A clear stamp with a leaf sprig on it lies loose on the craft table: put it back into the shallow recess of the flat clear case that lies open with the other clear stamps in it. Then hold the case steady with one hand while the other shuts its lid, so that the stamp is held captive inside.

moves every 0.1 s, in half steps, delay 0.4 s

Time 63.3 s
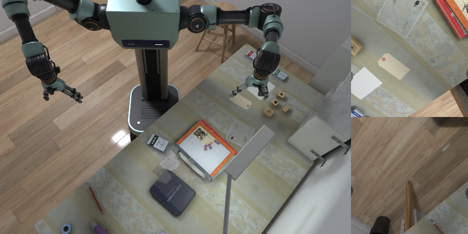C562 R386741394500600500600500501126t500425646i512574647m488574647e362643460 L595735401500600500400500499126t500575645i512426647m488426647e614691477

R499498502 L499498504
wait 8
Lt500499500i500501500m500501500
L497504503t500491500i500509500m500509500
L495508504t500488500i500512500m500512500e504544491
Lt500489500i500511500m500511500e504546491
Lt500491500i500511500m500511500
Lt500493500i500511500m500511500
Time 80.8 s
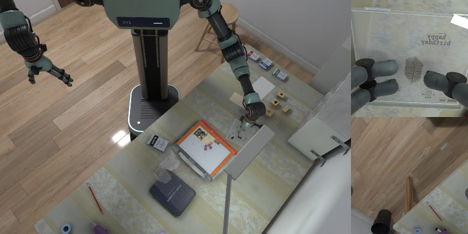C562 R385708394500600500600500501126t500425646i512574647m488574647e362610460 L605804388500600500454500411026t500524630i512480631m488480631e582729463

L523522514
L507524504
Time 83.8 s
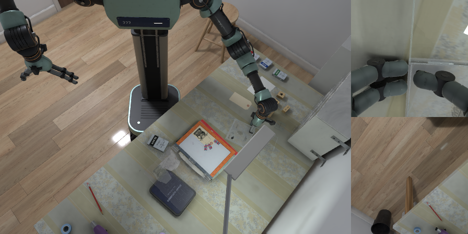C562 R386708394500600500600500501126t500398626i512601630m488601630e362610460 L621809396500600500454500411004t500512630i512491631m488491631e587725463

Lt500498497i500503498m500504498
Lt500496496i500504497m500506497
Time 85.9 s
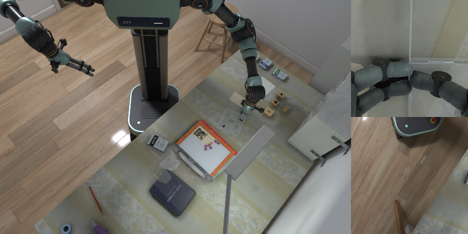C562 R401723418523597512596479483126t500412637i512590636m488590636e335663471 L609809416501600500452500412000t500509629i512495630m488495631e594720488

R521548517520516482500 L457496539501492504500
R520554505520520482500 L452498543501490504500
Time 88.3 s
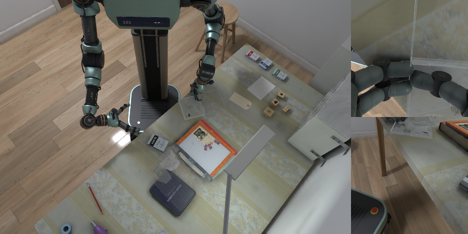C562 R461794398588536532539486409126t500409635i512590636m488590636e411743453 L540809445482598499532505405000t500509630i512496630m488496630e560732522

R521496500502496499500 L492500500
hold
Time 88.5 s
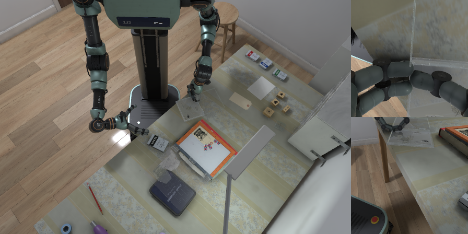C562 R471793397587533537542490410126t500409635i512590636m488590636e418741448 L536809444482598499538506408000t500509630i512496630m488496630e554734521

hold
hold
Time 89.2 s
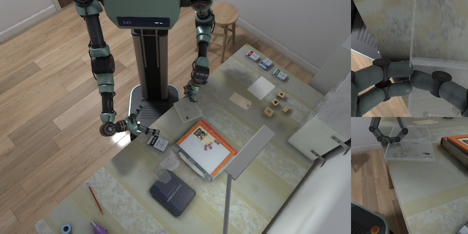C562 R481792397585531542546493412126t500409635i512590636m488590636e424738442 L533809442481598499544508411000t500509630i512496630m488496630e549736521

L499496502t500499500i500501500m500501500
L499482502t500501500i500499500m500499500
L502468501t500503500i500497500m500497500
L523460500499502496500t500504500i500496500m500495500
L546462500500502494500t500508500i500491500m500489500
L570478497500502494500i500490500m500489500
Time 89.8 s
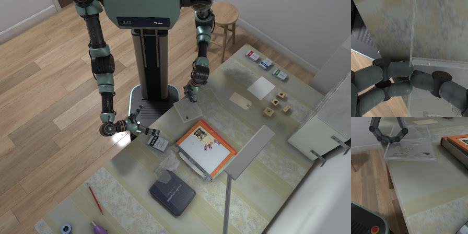C562 R481792397585531542546493412126t500409635i512590636m488590636e424738443 L533809442481598499544508411000t500510630i512495630m488496630e549736521

L588494494500502492500t500504499
L596502496499504490500
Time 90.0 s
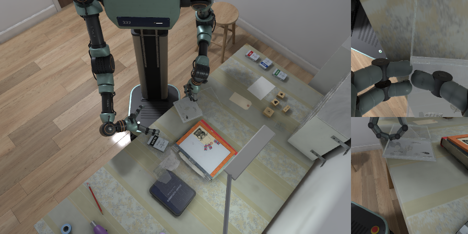C562 R481792397585531542546493412126t500409635i512590636m488590636e424738443 L533805442481598499544508411000t500511630i512495630m488495630e551735521

R498498501 L598502495499504490500
L596502496501502489500
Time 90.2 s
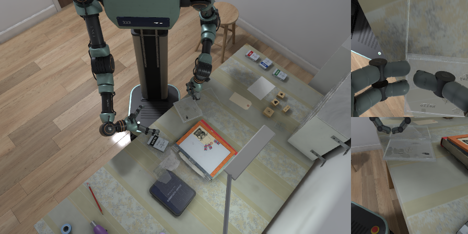C562 R481792397585531542546493412126t500409635i512590636m488590636e424738443 L538801442484599499544507410005t500514630i512491630m488491630e559733521

R499498502 L594502495501502489500
R503504503 L590502496499504490500
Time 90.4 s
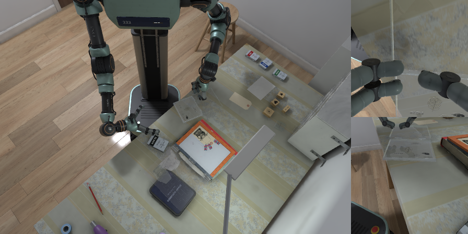C562 R481792397585531542546493412126t500409635i512590636m488590636e424738443 L547801442486599499543505410016t500518630i512485630m488485630e573727518

R508510506 L580504496499504490500
R510514507 L562514497500502492500
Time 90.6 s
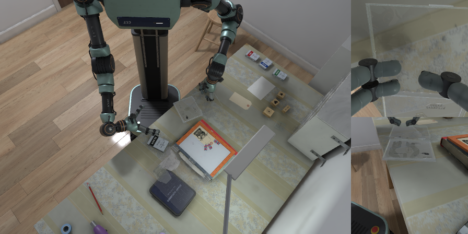C562 R481792397585531542546493412126t500409635i512590636m488590636e424738442 L558801441490600500542504409017t500518629i512484630m488483630e586719514

R513516509 L539526498
R513516509 L516530498499500496500
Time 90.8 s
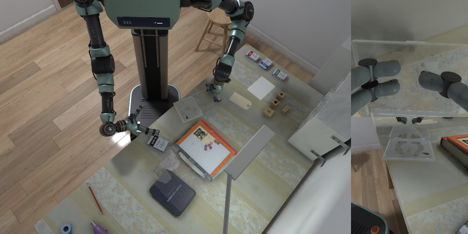C562 R481792397585531542546493412126t500409635i512590636m488590636e424738443 L569802440494600500541503409018t500518629i512483630m488483630e595711509

R510514507 L498526499
R510514507 L479516493
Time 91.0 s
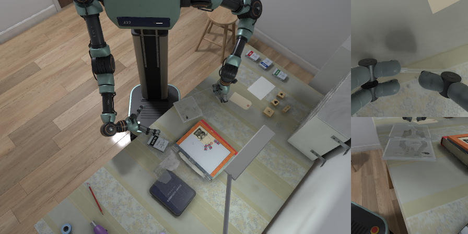C562 R482794397585531542546493412126t500409635i512590636m488590636e424738442 L578802440498600500540501408018t500518629i512483630m488483630e601705506

R512512507 L465504485
R512512505 L450498477
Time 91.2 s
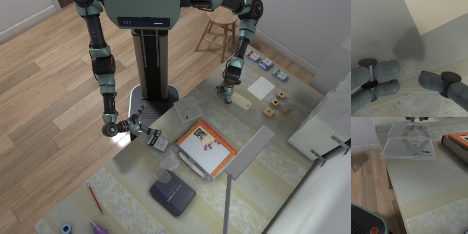C562 R484796398585531542546493412126t500409635i512590636m488590636e425737441 L583805439499600500540501408018t500518629i512483630m488483630e600706506

R508512506 L443498474
R505510505 L439498473
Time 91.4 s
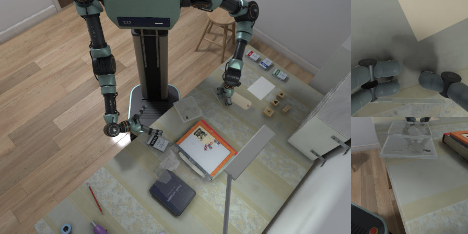C562 R485797399585531542546493412126t500409635i512590636m488590636e426737440 L583808439500600500540500408018t500518629i512483630m488483630e596711507

R505508505 L436498472
R505506505 L441498473
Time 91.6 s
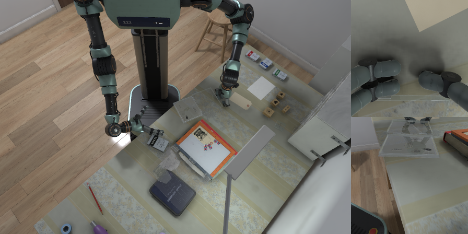C562 R487799399585531542546493412126t500409635i512590636m488590636e426736439 L580809437500600500540500408018t500518629i512483630m488483630e592716508

R505506505 L447498475
R503504503 L457498481
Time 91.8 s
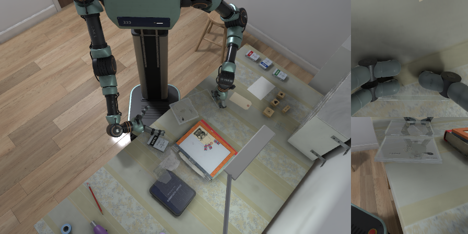C562 R488800400585531542546493412126t500409635i512590636m488590636e427735438 L574809434500600500540500408018t500518629i512483630m488483630e585723508

R503502503 L469498486
L484498494
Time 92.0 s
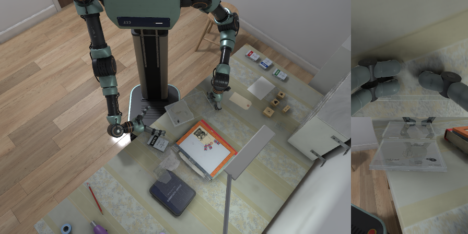C562 R489802400585531542546493412126t500409635i512590636m488590636e427734436 L567809431500600500540500408018t500518629i512483630m488483630e577730507

hold
L499498502
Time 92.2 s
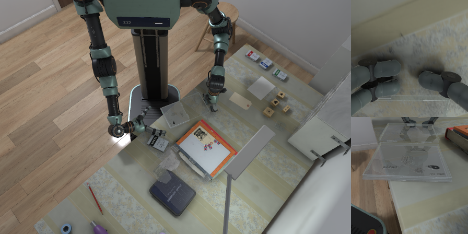C562 R489802400585531542546493412126t500409635i512590636m488590636e428733435 L562809428500600500540500408018t500518629i512483630m488483630e570735506

hold
hold
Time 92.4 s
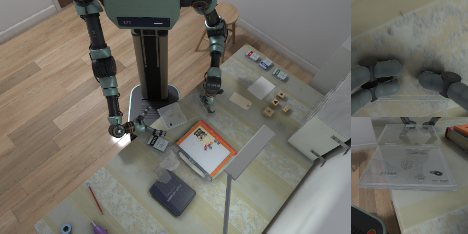C562 R490803400585531542546493412126t500409635i512590636m488590636e428733435 L558809426501600500540500408018t500518629i512483630m488483630e565738505

hold
hold
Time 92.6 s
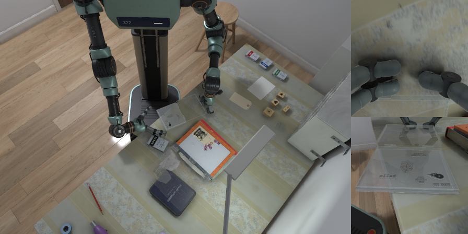C562 R490803400585531542546493412126t500409635i512590636m488590636e428733435 L558809426501600500540500408018t500518629i512483630m488483630e564738504

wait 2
R507502510501502498500t500504503i500495504m500495504
R515506517503506495500
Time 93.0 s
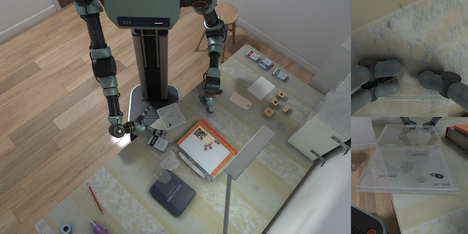C562 R490803400585531542546493412126t500409635i512590636m488590636e428733435 L558809426501600500540500408018t500518629i512483630m488483630e564738504

R520506519i500495504m500495504
R521504515t500501501i500499501m500499501
R513502509t500502502i500496502m500496502
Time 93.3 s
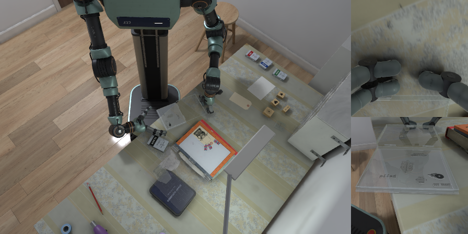C562 R490803400585531542546493412126t500409635i512590636m488590636e428733435 L558809426500600500540500408018t500518629i512483630m488483630e564738504

Ri500498501m500498501
Rt500502501i500497502m500497502
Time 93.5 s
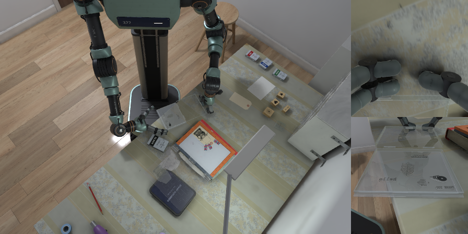C562 R492804402587528541544493410126t500412637i512587639m488587639e428733435 L558809426501600500540500408018t500518629i512483630m488483630e564738504

Rt500501501i500501500m500501500
Rt500505503i500501500m500498502
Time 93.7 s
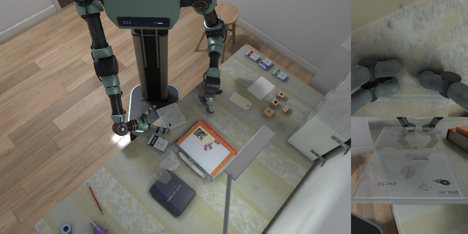C562 R494805404587528540544493410126t500413638i512586640m488586640e429734437 L558809426501600500540500408018t500518629i512483630m488483630e564738504

Rt500508504i500503498m500493503
Rt500508504i500503498m500493503
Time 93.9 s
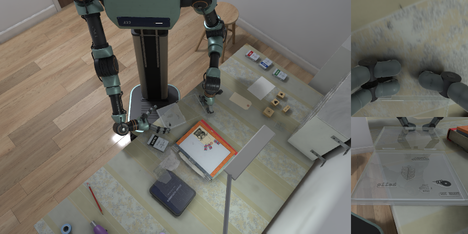C562 R495805404587528540544493410126t500414639i512583641m488583641e430734436 L558809426501600500540500408018t500518629i512483630m488483630e564738504

Rt500506503m500493503
Rt500505503m500494503
Ri500501500m500494502
